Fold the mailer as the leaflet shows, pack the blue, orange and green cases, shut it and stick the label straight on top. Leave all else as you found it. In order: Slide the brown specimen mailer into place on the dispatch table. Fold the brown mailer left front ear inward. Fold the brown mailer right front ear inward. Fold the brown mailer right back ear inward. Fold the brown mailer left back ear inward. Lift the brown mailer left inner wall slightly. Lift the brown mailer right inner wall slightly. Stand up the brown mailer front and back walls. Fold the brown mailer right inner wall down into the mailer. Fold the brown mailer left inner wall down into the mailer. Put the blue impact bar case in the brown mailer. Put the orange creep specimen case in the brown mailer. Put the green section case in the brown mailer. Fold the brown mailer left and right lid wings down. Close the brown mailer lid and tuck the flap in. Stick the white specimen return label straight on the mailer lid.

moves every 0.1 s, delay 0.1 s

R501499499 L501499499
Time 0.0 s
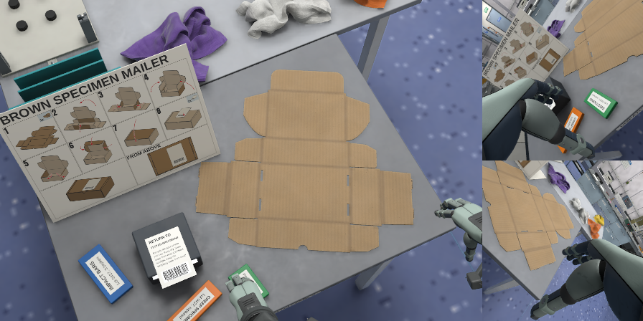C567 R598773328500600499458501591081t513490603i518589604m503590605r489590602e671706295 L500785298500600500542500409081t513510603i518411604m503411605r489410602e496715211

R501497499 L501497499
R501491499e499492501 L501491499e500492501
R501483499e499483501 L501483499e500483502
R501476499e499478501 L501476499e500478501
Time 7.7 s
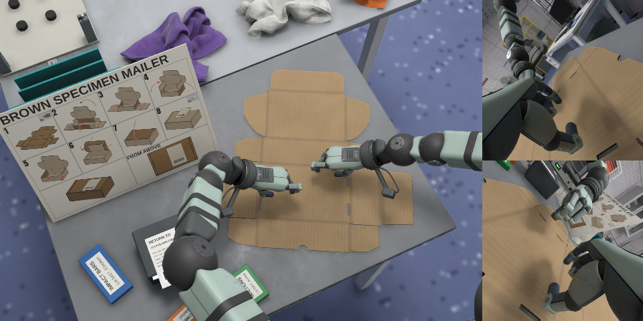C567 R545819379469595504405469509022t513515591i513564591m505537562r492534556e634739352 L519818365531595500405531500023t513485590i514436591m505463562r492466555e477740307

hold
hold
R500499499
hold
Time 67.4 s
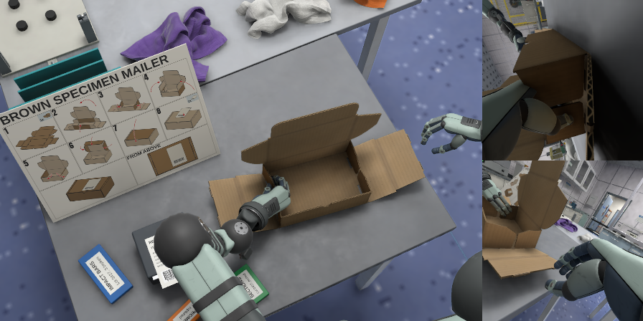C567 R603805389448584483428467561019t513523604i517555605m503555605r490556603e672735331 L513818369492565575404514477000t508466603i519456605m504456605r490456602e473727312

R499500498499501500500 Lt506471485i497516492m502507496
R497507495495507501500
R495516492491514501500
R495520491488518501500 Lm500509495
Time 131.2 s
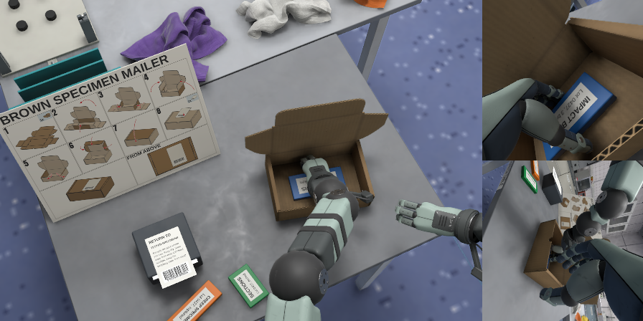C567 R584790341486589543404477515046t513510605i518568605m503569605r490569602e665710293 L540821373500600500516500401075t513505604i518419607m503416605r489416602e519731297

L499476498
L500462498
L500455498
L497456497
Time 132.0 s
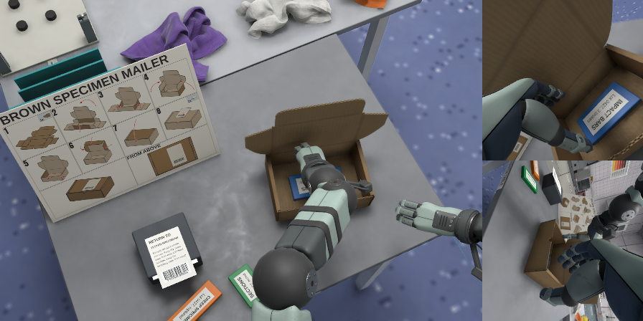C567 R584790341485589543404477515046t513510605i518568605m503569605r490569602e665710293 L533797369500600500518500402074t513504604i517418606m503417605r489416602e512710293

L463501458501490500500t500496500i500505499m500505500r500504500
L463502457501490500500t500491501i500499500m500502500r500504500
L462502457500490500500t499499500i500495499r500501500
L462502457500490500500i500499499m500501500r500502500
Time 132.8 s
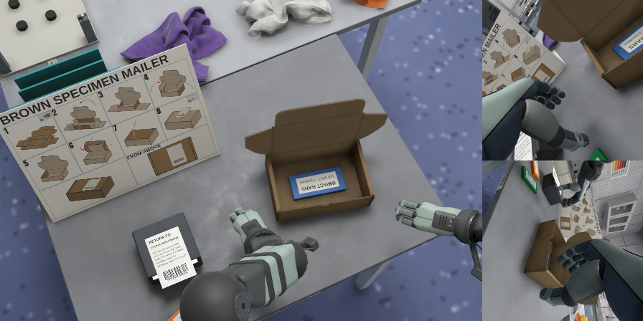C567 R584790341486589543404477515046t513510605i518568605m503569605r490569602e665710293 L500798334499600502546502411064t512498604i517421606m503423605r489422602e488694281

L463502458500490501500t501500500i500502500m499500500
L463502458500490501500m499500500
L463502458500490500500t500501500m500499500
L462502458501490500500m501500500
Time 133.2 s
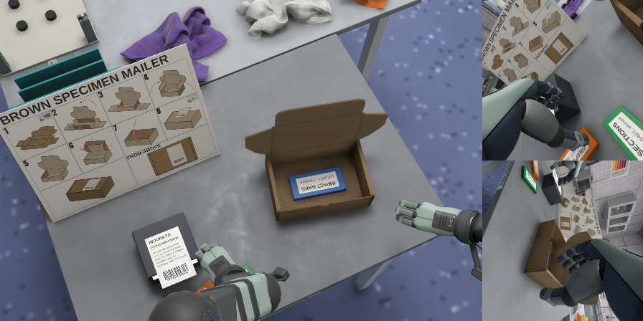C567 R584790341486589543404477515046t513510605i518568605m503569605r490569602e665710293 L484799316498600502559503419062t513498604i518423606m503423605r489422602e479691274

L462503458501490500500
L465502460500490500500e471503476
L478501475
L492501491500498501500
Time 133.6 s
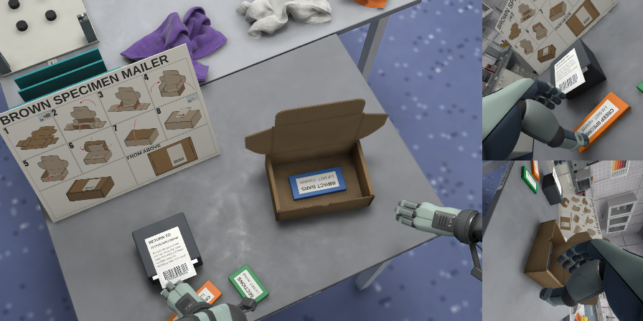C567 R583790341486589543404477515046t513510605i518568605m503569605r490569602e665710293 L469800300498600503570503429063t513498604i517423605m504423605r489422602e467691264

L500500499
hold
hold
hold
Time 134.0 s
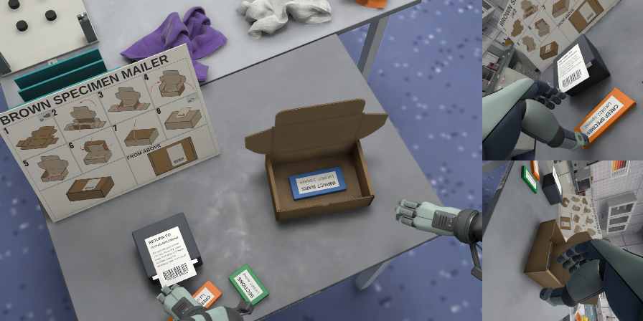C567 R584790342486589543404477515046t513510605i518568605m503569605r490569602e665710293 L468800299497600503570504429063t513498604i517423605m504423605r489422602e465691263

hold
L501516494503500503500
L502532490506500507500
L501537493507500508500
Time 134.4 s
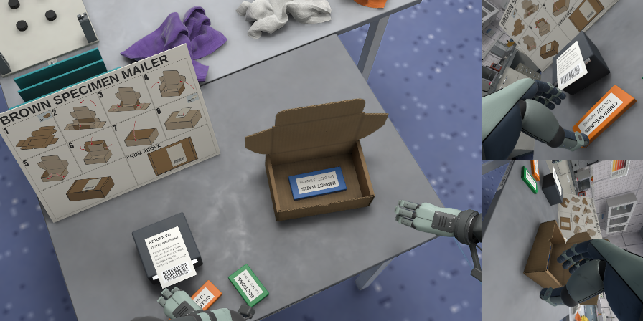C567 R583790341486589544404477515046t513510605i518568605m503569605r490569602e665710293 L468807297493600507570510429063t513498604i517423605m504423605r489422602e471698275

L500533500507500507500
L498526503
L495519503501500499500
L493514502496500495500
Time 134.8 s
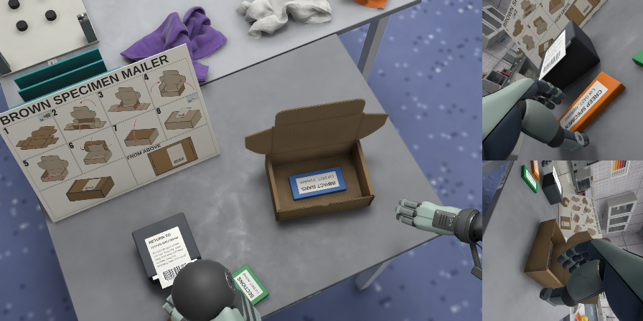C567 R584790342485589543404477515046t513510605i518568605m503569605r490569602e665710293 L468818298487598512569518430063t513498604i517423605m504423605r489422602e483713289

L495511502493500493500t500498500i500501500m500502500r500501500
L498506503493500493500t500495500i500504500m500505500r500505500
L500505501495500494500t500490500i500508500m500508500r500508500
Lt500487500i500510500m500510500r500510500
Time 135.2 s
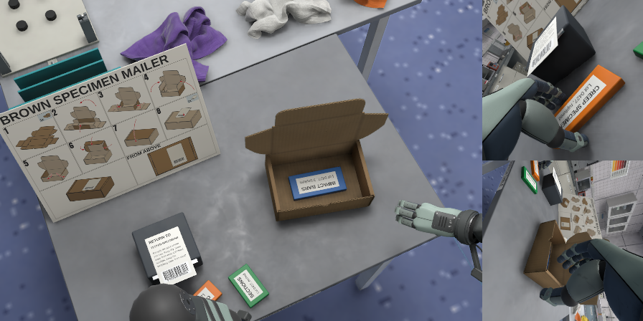C567 R584790341486589543404477515046t513510605i518568605m503569605r490569602e665710293 L466821299496600504570506429060t512498604i517425605m504426605r489425602e469710281

L499503501499500499500t501487500i500511500m500511500r500511500
Lt502487501i500511500m500512500r500511500
L498502500501500500500t502487501i500505500m500505500r500505500
Lt502488500i500505500m500505500r500505500
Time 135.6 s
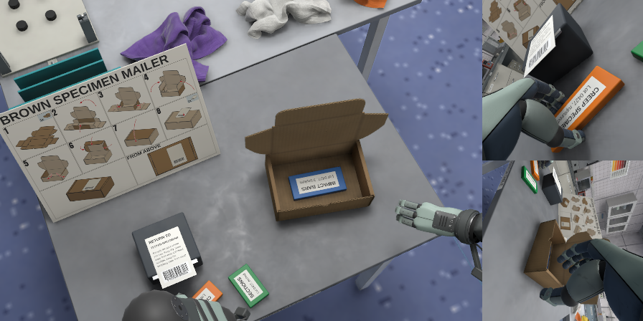C567 R584790341486589543404477515046t513510605i518568605m503569605r490569602e665710293 L466821299498600502570503429041t511492605i517438606m504438606r489438602e467708278

Lt502493499i500504499m500502499r500505500
Lt502480497i500512497m500506498
Lt503467491i500519494m500510496r501506498
Lt503463490i500519494r501506498
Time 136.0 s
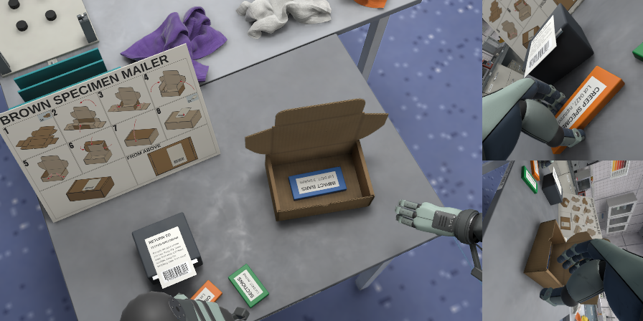C567 R584790341486589543404477515046t513510605i518568605m503569605r490569602e665710293 L466821299498600502570503429039t512492604i518440605m504440605r489441603e466708277

L501497498t503461489i499519494m500510497
L502488496t503462489i499520494m500510497r500504499
L505470493
L507455493m500511497
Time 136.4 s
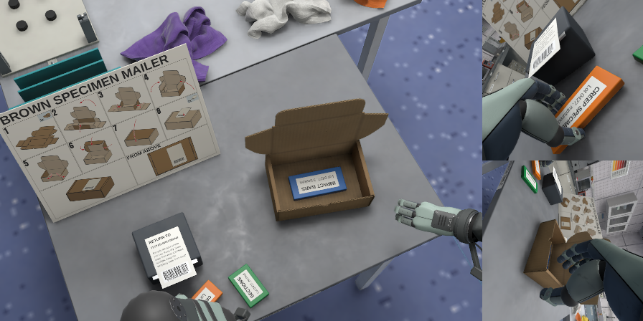C567 R583790342486589543404477515046t513510605i518568605m503569605r490569602e665710293 L467816298498600502570503429037t512490605i518440605m503440605r489441602e468703275

L510451499500501500500t502464490i499520494
L513456508500503500500t502465490i499519494m500510497e512463474
L521471522500507500500t502467491i499518495e515478489
L528486534499511500500t501469492i500517495m501509497e519492505
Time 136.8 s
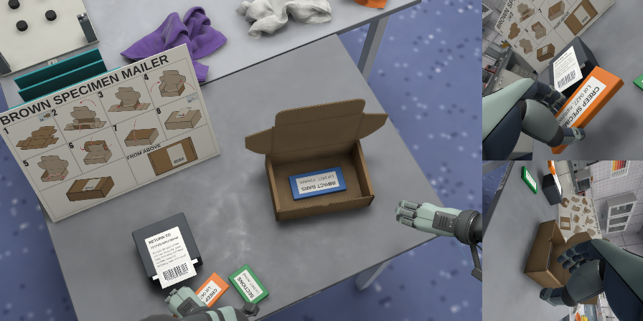C567 R584790341486589543404477515046t513510605i518568605m503569605r490569602e665710293 L472799300498600503568503426037t512490605i517440605m503440605r489441602e472689267

L533496539499512500500t501470492e520501515
L535499539499513500500t501471493i500516495r501504499
L535499538500513499500m500508497
L533498537500513499500i500516496
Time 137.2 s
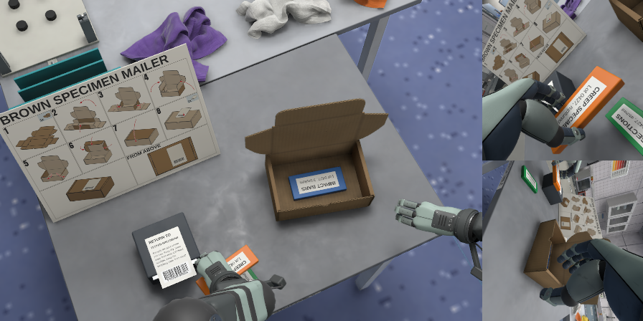C567 R584790342486589543404477515046t513510605i518568605m503569605r490569602e665710293 L488798319499600501551502414037t512490604i517440605m504440605r490441602e482688273

L534499537500513499500
L534499538500513499500t500470493
L534499539500513500500
L534499539500513500500
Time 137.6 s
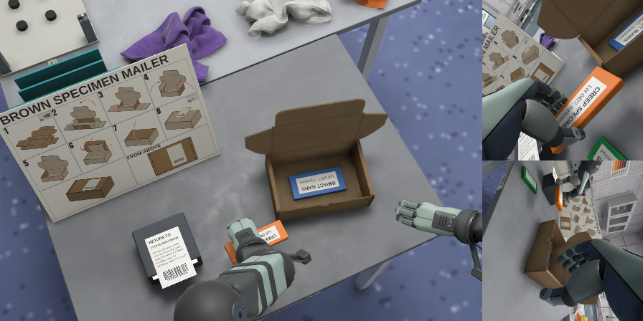C567 R584790341486589543404477515046t513510605i518568605m503569605r490569602e665710293 L503797336499600501533501406037t512490604i518440606m503440605r490441602e489692279

L533499537500512499500
L533498537500512499500
L533498537500508499500
L533499538500504500500
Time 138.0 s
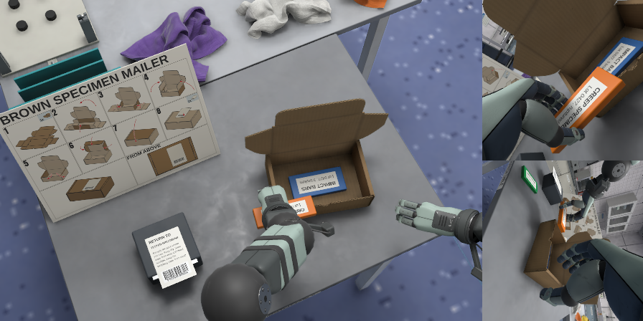C567 R584790341486589543404477515046t513510605i518568605m503569605r490569602e665710293 L518797353500600500518500402037t511490604i518440606m503440605r490440602e498697286

L533500538
L533502537
L529513533
L522526526
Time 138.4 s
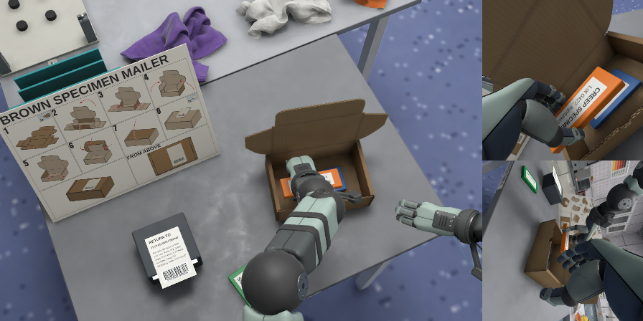C567 R584790341486589543404477515046t513510605i518568605m503569605r490569602e665710293 L533800368500600499516499401037t511490604i518440606m503440605r490440602e511709293

L511539515
L503544505
L499533500
L498517498t500478496i500512497m501507498r500503499
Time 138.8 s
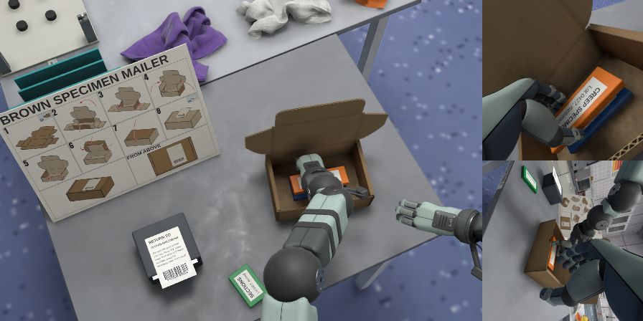C567 R584790341486589543404477515046t513510605i518568605m503569605r490569602e665710293 L536816372500600499516499401037t511490604i518440606m503440605r490440602e516722296

Lt500492499i500504499m500502499r500501500
L499500498t500501500i500499500m500499500r500499500
hold
Li500499500m500499500r500499500
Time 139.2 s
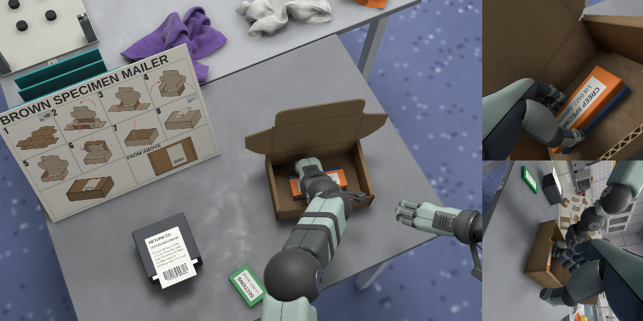C567 R584790341486589543404477515046t513510605i518568605m503569605r490569602e665710293 L536818372500600500516500401041t511492604i518439606m504439605r490440602e516725297

Lt500500499i500499500m500499500r500499500
Lt500502500i500496500m500497500r500497500
L499500499t500504500i500491500m500493500r500492500
Lt501505500i500486499m500490500r500489500
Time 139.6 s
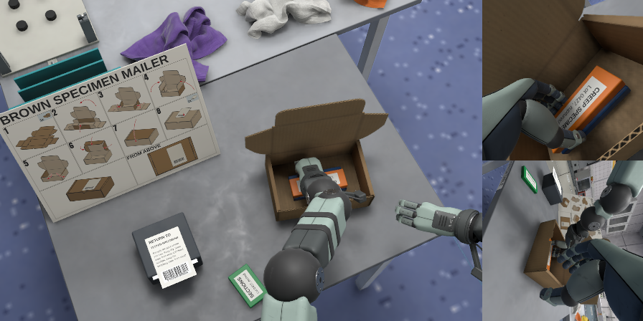C567 R584790341486589543404477515046t513510605i518568605m503569605r490569602e665710293 L536818372500600500516500401044t511494604i518437605m504437605r490438602e516725297

Lt501506500i499483499m500488500r500487500
Li500487499m500488500r500490500
Lt501502500i500496500
Lm500497500
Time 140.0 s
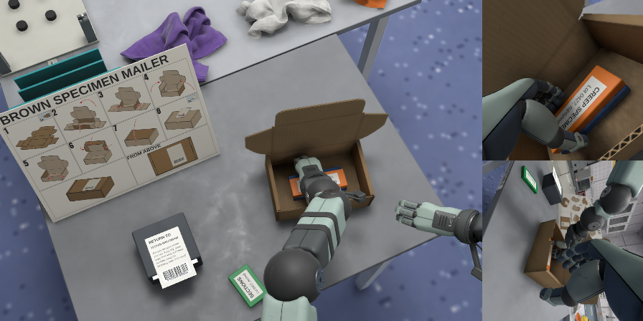C567 R584790341486589543404477515046t513510605i518568605m503569605r490569602e665710293 L536818373500600500516500401066t512500604i518420605m503424605r490424602e516726297

Lt500499500i500503501
hold
hold
L499496498
L499490498
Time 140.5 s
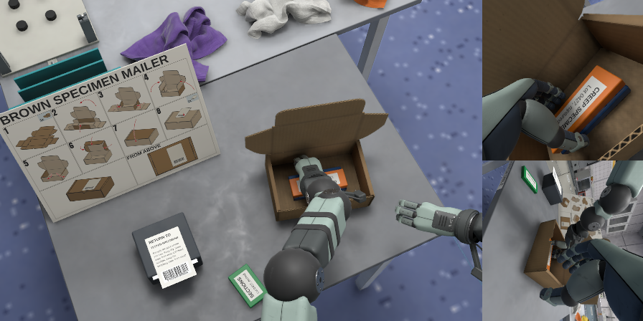C567 R584790341486589543404477515046t513510605i518568605m503569605r490569602e665710293 L536818372500600500516500401064t513499604i518422606m503422605r490423602e516725297

L500474499
L499458498
L495452493
L490458487500501499500t500501500i500499500m500499500r500498500
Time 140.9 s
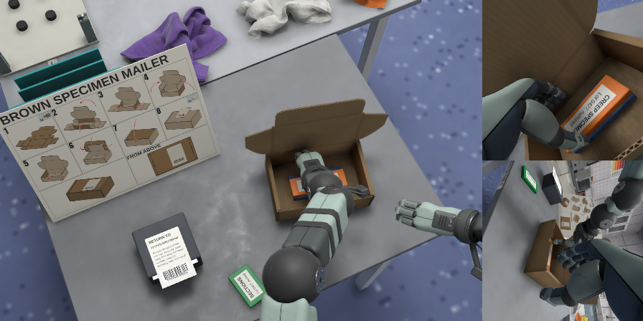C567 R584790341486589543404477515046t513510605i518568605m503569605r490569602e665710293 L536808373500600500516500401064t513499604i518422606m503422605r490423602e515718295

L485476478500508499500t500504500i500496500m500496500r500496500
L482493471500515500500e465477489
L480501467500518500500
L480502466501519500500
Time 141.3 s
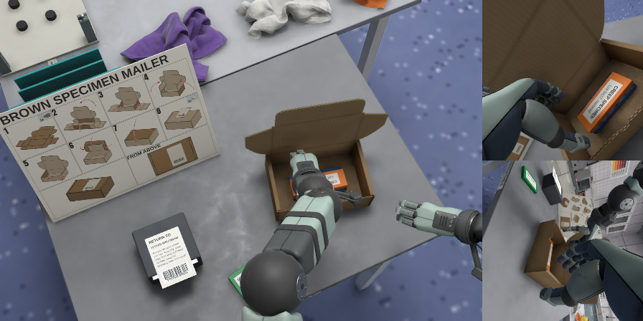C567 R584790341485589543404477515046t513510605i518568605m503569605r490569602e665710293 L530797364500600500505500400070t512502604i518419606m503419605r490419603e505703290

L480502465501519500500
L481502465500519499500
L480502466500519499500
L480502466500519500500
